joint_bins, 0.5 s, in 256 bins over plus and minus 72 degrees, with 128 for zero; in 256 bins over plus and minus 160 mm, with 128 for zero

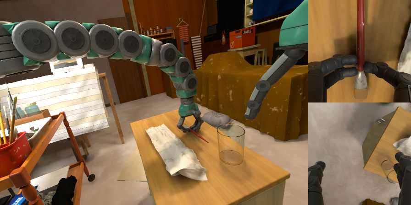R joints -18 14 14 17 -22 23 -96, 680 -195 261, 0 0 -100, -24 97 0, 126, tips 0 -75 146, 12 74 147, -12 74 147. L joints 11 29 -8 6 1 23 -10, 814 212 12, 1 1 -100, -97 25 -1, 8, tips 0 14 129, 12 -11 130, -12 -10 130. Camera 417 -241 374, 43 85 -30, 85 -50 -18

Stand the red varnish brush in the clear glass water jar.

128 128 128 128 128 128 128 255 128 128 128 128 128 128 128 128 128 130 118 120 137 129 116 108 0 128 128 128 128 128 128 128 128 128
